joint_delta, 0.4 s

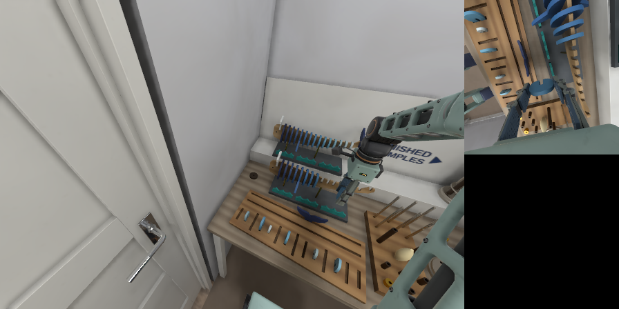R joints 13 25 12 100 -6 56 -87, 515 -34 187, -1 0 -100, 100 -3 -1, 55. Torso joints 353. Base. Camera -4 173 698, 69 34 -64, 44 -90 0

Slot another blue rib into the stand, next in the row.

R437599508303482595548492 B500500500
